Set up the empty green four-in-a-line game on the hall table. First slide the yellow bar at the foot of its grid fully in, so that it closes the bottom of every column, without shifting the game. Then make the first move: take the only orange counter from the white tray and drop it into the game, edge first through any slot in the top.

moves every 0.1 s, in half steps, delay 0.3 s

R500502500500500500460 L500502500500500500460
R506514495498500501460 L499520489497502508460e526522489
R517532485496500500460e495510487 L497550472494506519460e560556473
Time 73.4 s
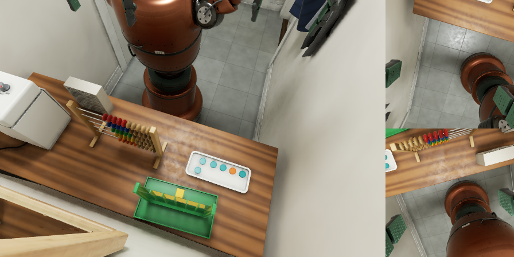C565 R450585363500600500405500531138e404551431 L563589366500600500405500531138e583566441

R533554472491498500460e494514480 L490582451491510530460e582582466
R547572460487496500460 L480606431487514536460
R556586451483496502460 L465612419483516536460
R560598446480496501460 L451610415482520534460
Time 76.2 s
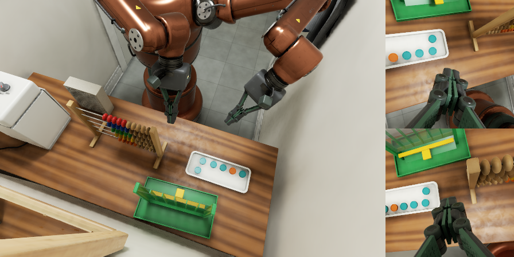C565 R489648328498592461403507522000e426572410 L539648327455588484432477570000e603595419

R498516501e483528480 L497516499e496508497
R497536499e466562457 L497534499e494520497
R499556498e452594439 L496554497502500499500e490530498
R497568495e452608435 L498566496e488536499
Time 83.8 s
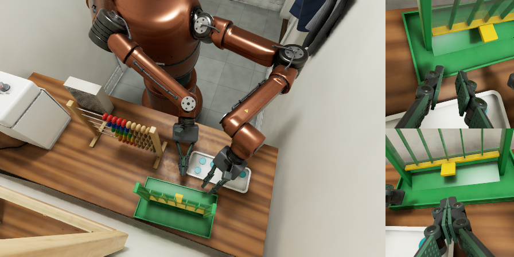C565 R499697299495558418400500507000e437617392 L528696282468588465425500567031e595638382

R469470570 L576530542533466476500
R469470570500500500500 L563530544535466480500
R472472567 L553528542537466481500
R474474563e483444527 L541520540537468485500
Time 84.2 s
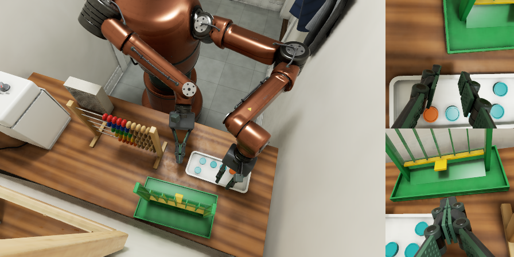C565 R495692310495558418400500506000e432606395 L542699287486596475414501552032e595637382

R479476558498502501500 L528514537536472488500
R485484544 L517508527527480491500
hold
hold
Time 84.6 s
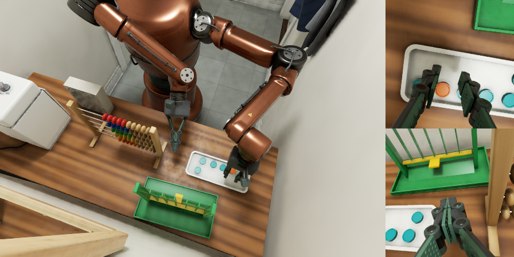C565 R491688320495557418400500506000e429597398 L550703293497600493407500536032e592639378

L501500502504498498500
L500502500
hold
hold
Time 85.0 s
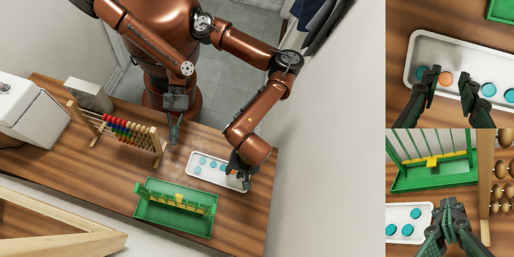C565 R490687323494557418400500507000e429595400 L551703295500600499405500531032e591640376

L500518500
L500534500
L500544500
L501544502
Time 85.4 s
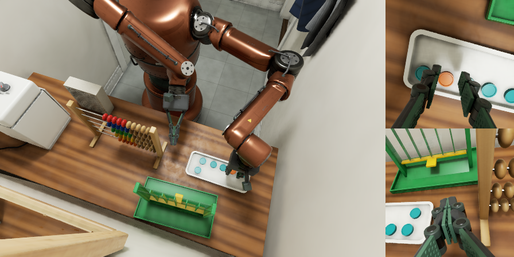C565 R490687323494557418400500507000e429595400 L551703295500600500405500531032e590641376

L501532506
L502522512
L504512516
L506506520
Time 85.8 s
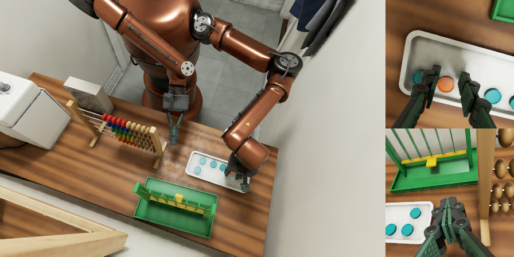C565 R490687323494557418400500507000e429595400 L551709295500600500405500531032e591643376

L505506518
L504506516
hold
hold
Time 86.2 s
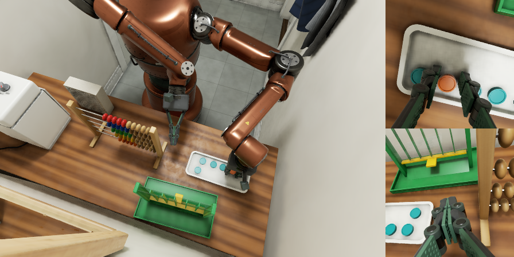C565 R490687323494557418400500507000e429595400 L552711298500600500405500531032e592642378

hold
hold
L501504502500500500486
hold
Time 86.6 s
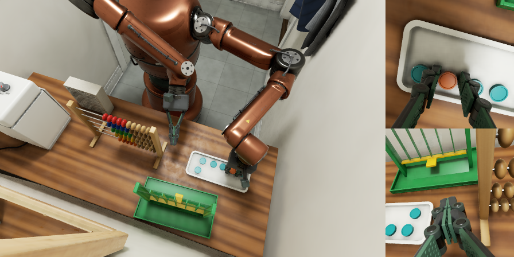C565 R490687323494557418400500507000e429595400 L552711299500600500405500531032e593641379

hold
hold
hold
hold
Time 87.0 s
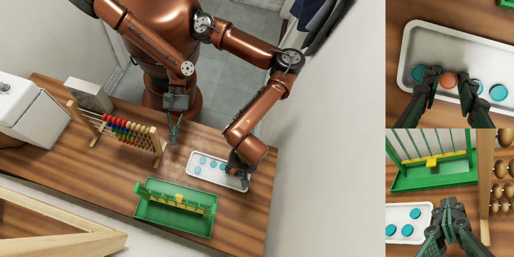C565 R490687323494557418400500507000e429595400 L552711299500600500405500531029e593641379

hold
hold
hold
hold
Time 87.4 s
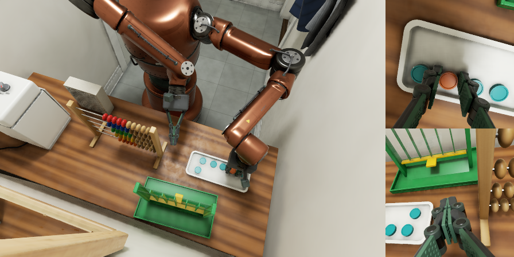C565 R490687323494557418400500507000e429595400 L552711299500600500405500531028e593641379

L500482500e497484499
L497460499498500501500e499478503
L488434495483500502500
L477422490469500505500
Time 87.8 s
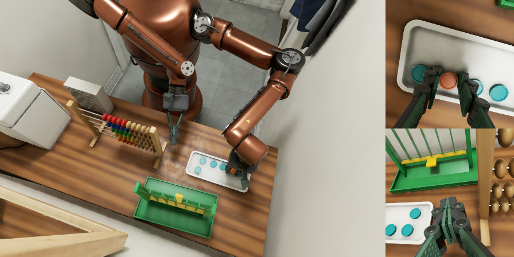C565 R490687323494557418400500507000e429595400 L552711299500600500405500531028e593641379

L465414484456498507500
L457408482449498511500
L449406479448498513500
L443402478448500513500
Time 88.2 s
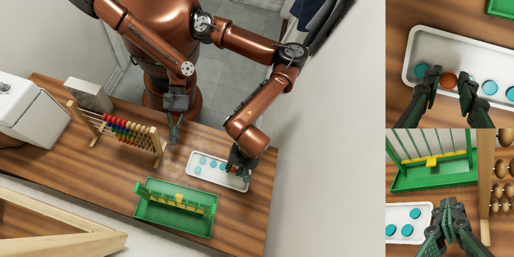C565 R490687323494557418400500507000e430595400 L550700297499599488405502531028e596635383

L438400476448500513500
L435398475447500516500
L431398475447500516500
L428398474447500516500
